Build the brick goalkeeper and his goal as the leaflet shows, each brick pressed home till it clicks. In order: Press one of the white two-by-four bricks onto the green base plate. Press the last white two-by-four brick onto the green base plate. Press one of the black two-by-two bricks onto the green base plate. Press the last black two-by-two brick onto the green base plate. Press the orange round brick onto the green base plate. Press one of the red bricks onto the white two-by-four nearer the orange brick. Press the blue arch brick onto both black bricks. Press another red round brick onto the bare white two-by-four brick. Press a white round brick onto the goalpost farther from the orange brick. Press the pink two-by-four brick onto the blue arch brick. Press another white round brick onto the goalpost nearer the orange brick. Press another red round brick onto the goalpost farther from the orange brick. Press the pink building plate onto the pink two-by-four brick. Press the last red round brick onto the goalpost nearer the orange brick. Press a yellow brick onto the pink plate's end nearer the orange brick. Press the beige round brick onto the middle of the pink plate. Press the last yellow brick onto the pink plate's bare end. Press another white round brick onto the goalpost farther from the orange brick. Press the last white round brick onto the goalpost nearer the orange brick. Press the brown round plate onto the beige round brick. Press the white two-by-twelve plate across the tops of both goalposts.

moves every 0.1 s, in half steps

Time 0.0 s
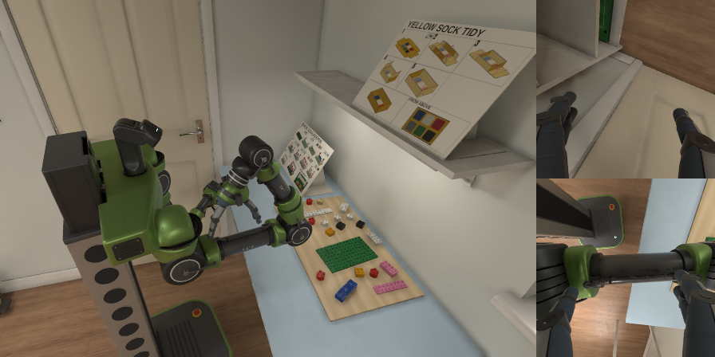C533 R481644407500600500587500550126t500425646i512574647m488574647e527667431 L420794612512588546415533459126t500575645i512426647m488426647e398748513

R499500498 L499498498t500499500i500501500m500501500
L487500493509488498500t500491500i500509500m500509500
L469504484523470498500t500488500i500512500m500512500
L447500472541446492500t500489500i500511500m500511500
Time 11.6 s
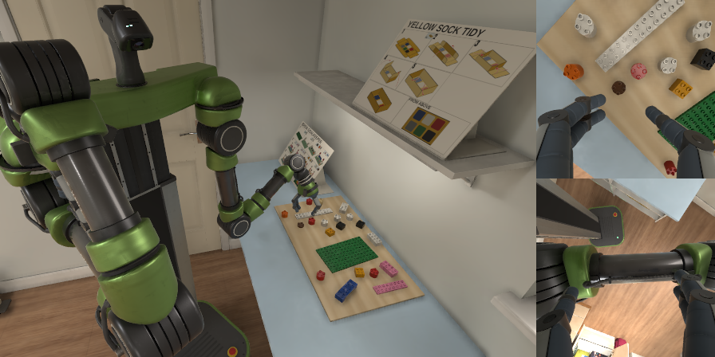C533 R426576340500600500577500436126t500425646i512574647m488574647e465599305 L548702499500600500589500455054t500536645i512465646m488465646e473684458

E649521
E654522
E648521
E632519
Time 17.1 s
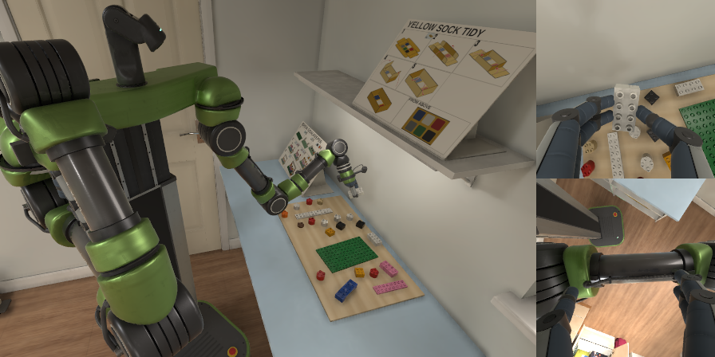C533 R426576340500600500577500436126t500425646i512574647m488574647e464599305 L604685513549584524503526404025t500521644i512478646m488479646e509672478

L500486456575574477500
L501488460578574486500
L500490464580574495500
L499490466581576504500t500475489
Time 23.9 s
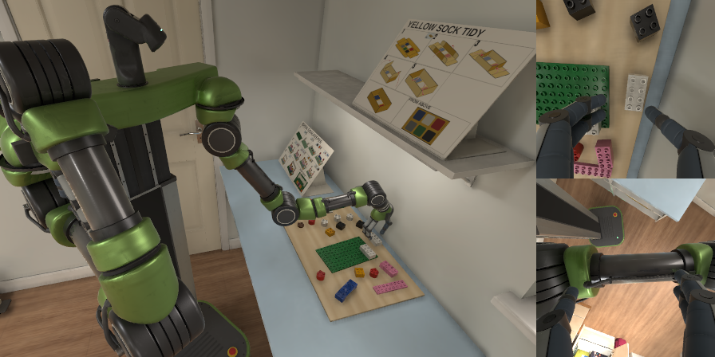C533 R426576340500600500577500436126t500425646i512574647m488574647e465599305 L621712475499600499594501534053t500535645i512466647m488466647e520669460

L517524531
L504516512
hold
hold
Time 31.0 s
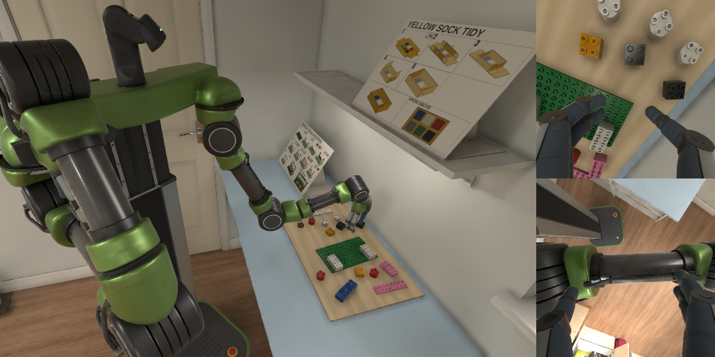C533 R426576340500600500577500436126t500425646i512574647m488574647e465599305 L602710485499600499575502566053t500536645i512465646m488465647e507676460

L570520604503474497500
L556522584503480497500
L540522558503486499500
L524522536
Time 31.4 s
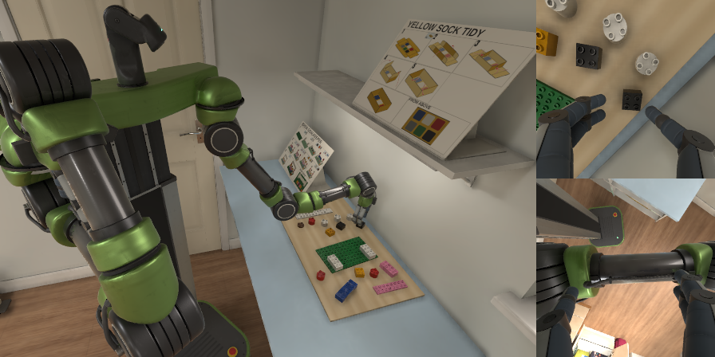C533 R426576340500600500577500436126t500425646i512574647m488574647e464599305 L614715502499600500565501576053t500536645i512465646m488465647e519668467

L509514516501496498500
hold
hold
L498498499
hold
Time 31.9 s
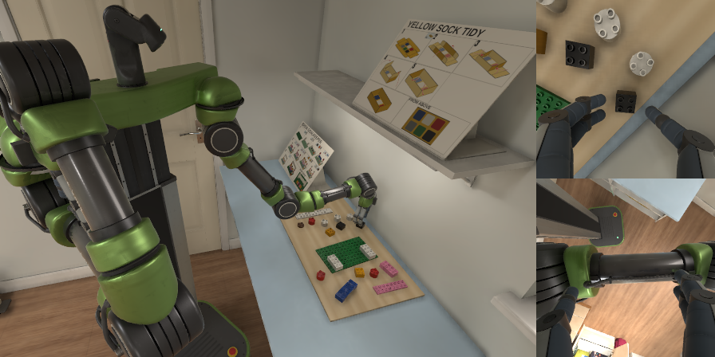C533 R426576340500600500577500436126t500425646i512574647m488574647e464599305 L615716503500600500564500577053t500536645i512465646m488465646e520667468

L498500499t500496500i500504500m500504500
L498510499t500495500i500505500m500505500
L498522499t500495500i500505500m500505500
L498530499t500495500i500505500m500505500
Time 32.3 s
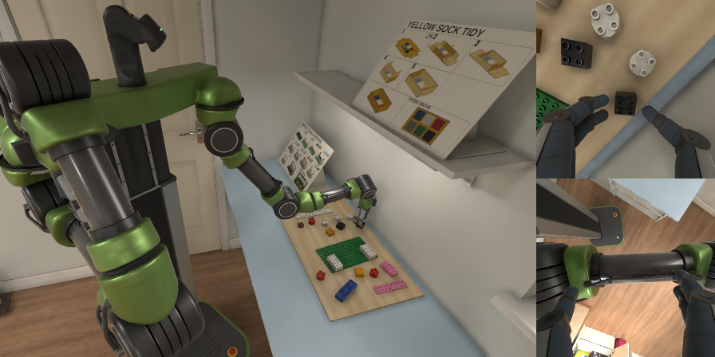C533 R426576340500600500577500436126t500425646i512574647m488574647e465599305 L615719503500600500564500577044t500531645i512470647m488470647e520667468

L498526499t500495500i500505500m500505500
L498516499t500495500i500505500m500505500
Lt500495500i500505500m500505500
Lt500495500i500505500m500505500
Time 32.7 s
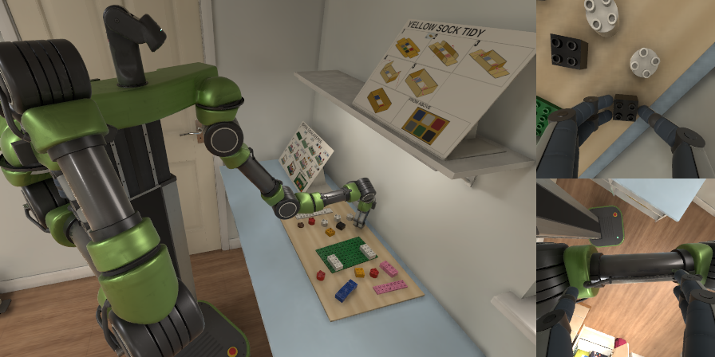C533 R426576340500600500577500436126t500425646i512574647m488574647e464599305 L615722503500600500564500577032t500525645i512476646m488476647e520667467

Lt500495500i500505500m500505500
Lt500498500i500505500m500505500
L498494499t500495498i500504499m500504499
L497482497t500484494i500511496m500512496
L492466491500504500500t500474488i500519492m500519492
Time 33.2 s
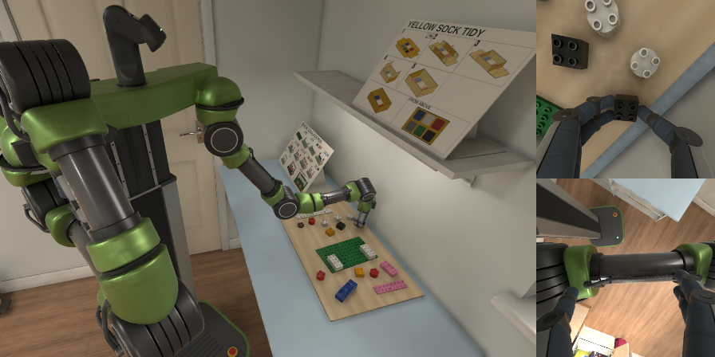C533 R426576340500600500577500436126t500425646i512574647m488574647e465599305 L615722503500600500564500577028t500523645i512478647m488478647e520667467

L477456469500512500500t500473487i500521491m500521491
L460456442499524502500i500522492m500522492
L440466410497536503500
L429476392496546505500t500475489
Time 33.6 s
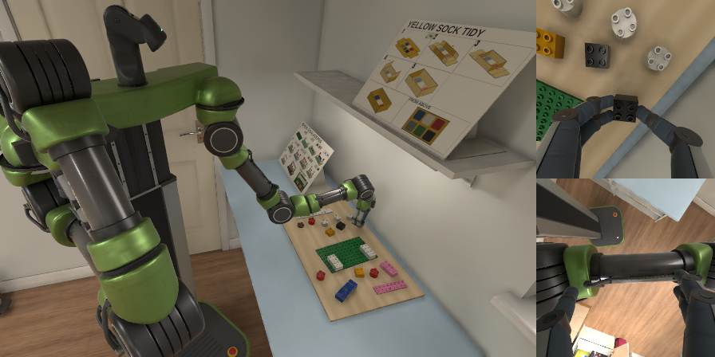C533 R426576340500600500577500436126t500425646i512574647m488574647e464599305 L611715497499600500570501571025t500521644i512478646m488478646e514672464

L425490386496548505500m500522491
L428498393496546505500
L440506410497538503500
L452512429497530503500
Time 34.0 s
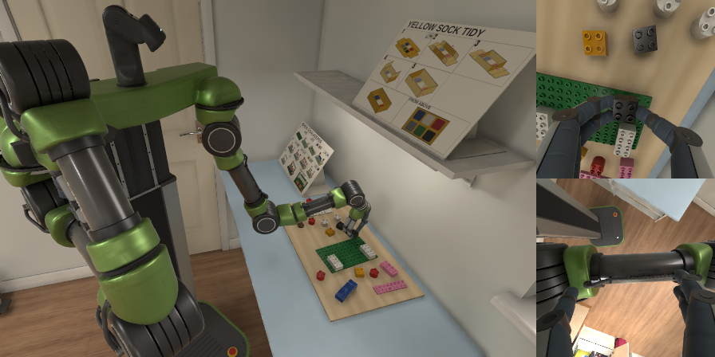C533 R426576340500600500577500436126t500425646i512574647m488574647e465599305 L597713475496600499589504546025t500521644i512478646m488478646e501679458

L469518454497520501500
L481522475
L491518490
hold
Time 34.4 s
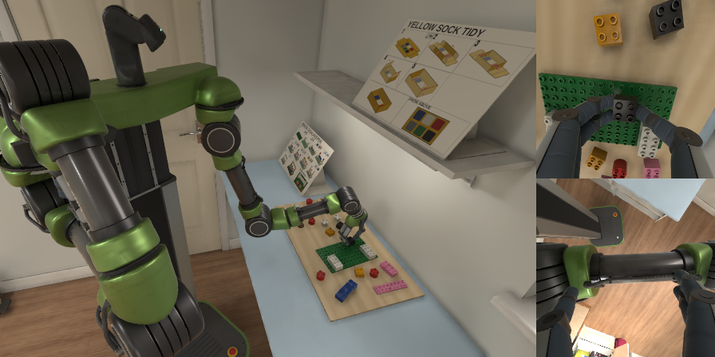C533 R426576340500600500577500436126t500425646i512574647m488574647e465599305 L593717469496600498592505538025t500521644i512478646m488478646e496680456

hold
hold
hold
L498502499499502502500
L498506499
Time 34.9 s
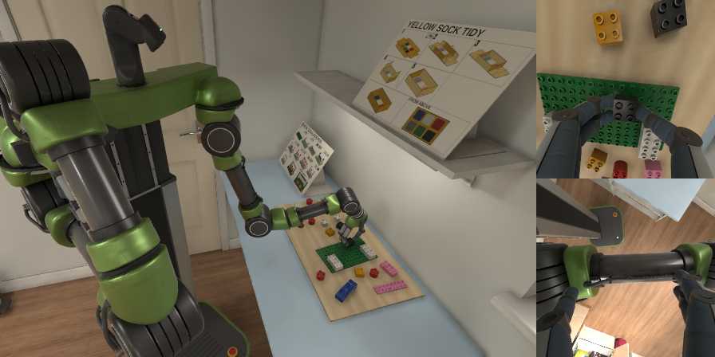C533 R426576340500600500577500436126t500425646i512574647m488574647e465599305 L593718469495600498592505538025t500521644i512478646m488478646e496680456

L498510499
L497508501
L497508501
L497508501
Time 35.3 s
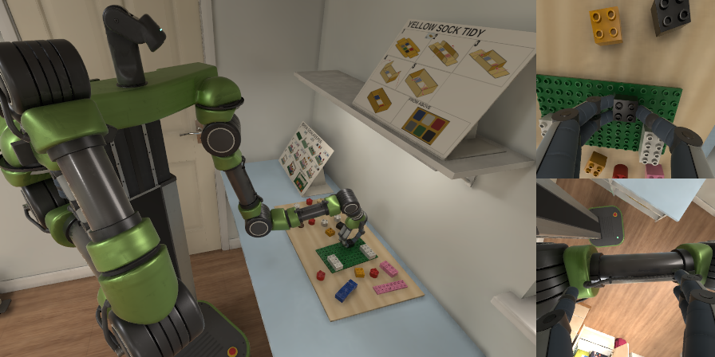C533 R426576340500600500577500436126t500425646i512574647m488574647e465599305 L593719469495600498593506538025t500521644i512478646m488478646e496680456

L498512499
L498516499
L498520499
L498522499
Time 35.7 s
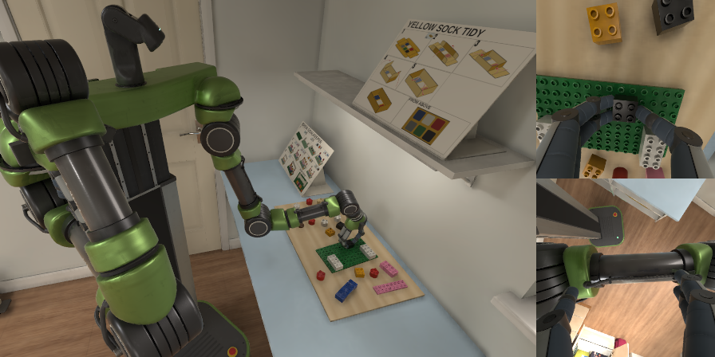C533 R426576340500600500577500436126t500425646i512574647m488574647e465599305 L593721469495600498592505538025t500520644i512478646m488478646e496680456

hold
Lt500476490i500523491m500523491
L497508501t500475489i500522492m500522492
L497500501
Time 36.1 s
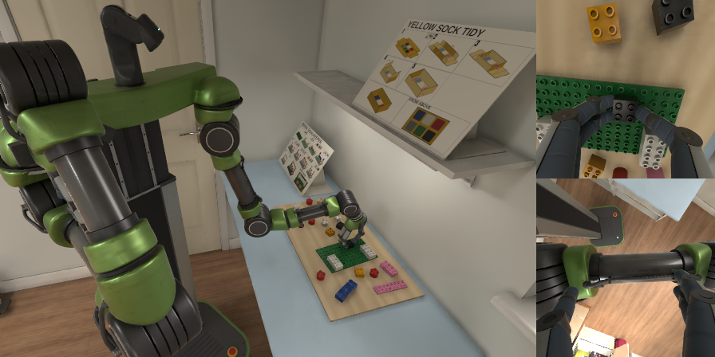C533 R426576340500600500577500436126t500425646i512574647m488574647e465599305 L593721469495600498592505538025t500520644i512478646m488478646e496680456

L497498501
hold
hold
hold
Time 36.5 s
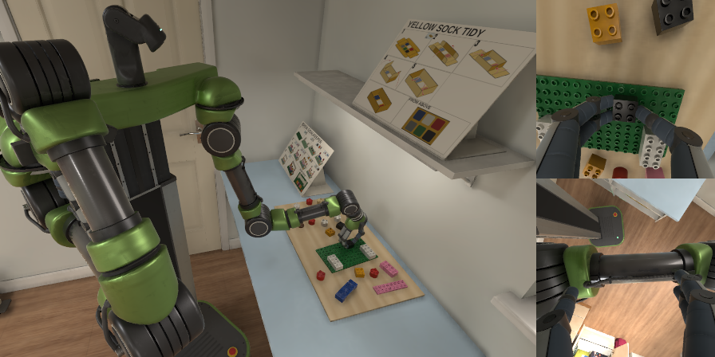C533 R426576340500600500577500436126t500425646i512574647m488574647e465599305 L593721469495600498592506538025t500520644i512478646m488478646e496680456

hold
L498498499t500481492i500517494m500517494
L498496499t500493498i500506499m500506499
L498490499t500501500i500499500m500499500
L498482499t500502500i500498500m500498500
L497464501t500503500i500497500m500497500
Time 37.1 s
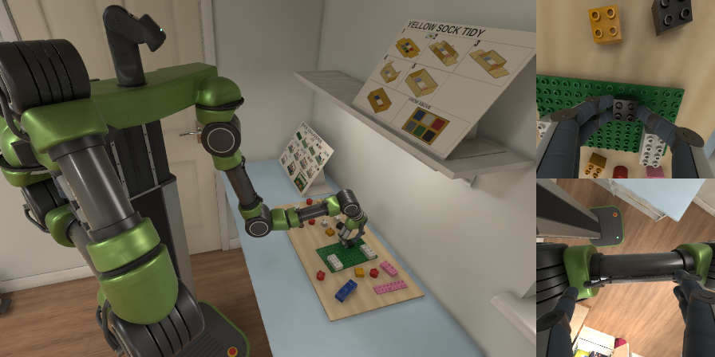C533 R426576340500600500577500436126t500425646i512574647m488574647e465599305 L593720469495600498592506538029t500522644i512476647m488476647e496680456

L496452505500498500500t500503500i500496500m500496500
L495450528501490498500t500511501i500490500m500490500
L493460557501478498500
L491476596501464496500t500508501
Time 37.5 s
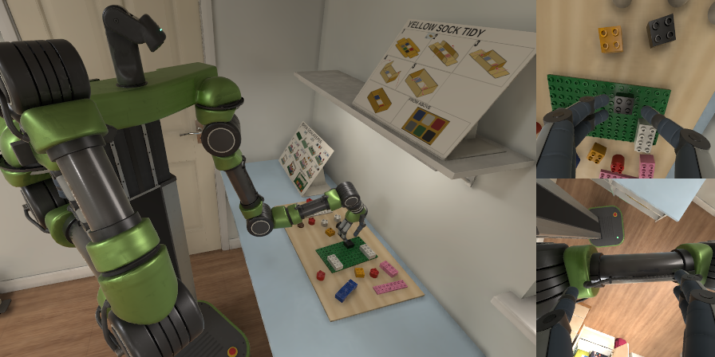C533 R426576340500600500577500436126t500425646i512574647m488574647e465599305 L593712473496600498590505543046t500532645i512468647m488468647e497680457

L488492623504456495500t500504501m500497500
L487506625506454494500
L489516608506460496500i500499500
L491522575503472497500t500501500
